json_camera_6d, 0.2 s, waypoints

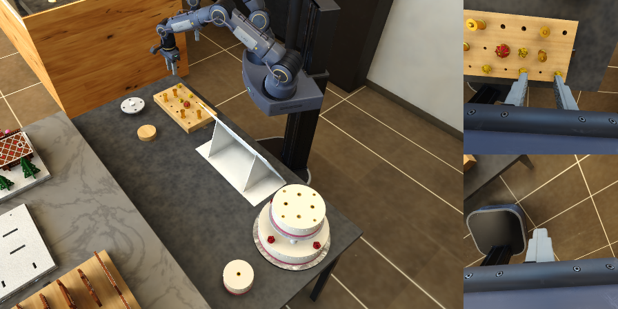R -192 -649 1953, 0 66 75, -22 -73 65, 0. L -297 -422 1746, 0 66 75, -63 -58 51, 39. Base. Camera 1235, 0 -66 -75
{"right": {"position": [-0.192, -0.649, 1.953], "rotation": [-0.975, 0.163, -0.148, -0.220, -0.730, 0.647], "gripper": 0.000}, "left": {"position": [-0.297, -0.422, 1.746], "rotation": [-0.773, 0.474, -0.423, -0.635, -0.578, 0.513], "gripper": 0.039}, "base": [0.000, 0.000, 0.000]}

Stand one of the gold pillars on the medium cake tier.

{"right": {"position": [-0.192, -0.649, 1.953], "rotation": [-0.975, 0.163, -0.148, -0.220, -0.730, 0.647], "gripper": 0.000}, "left": {"position": [-0.298, -0.399, 1.774], "rotation": [-0.772, 0.475, -0.422, -0.635, -0.580, 0.511], "gripper": 0.039}, "base": [0.000, 0.000, 0.000]}
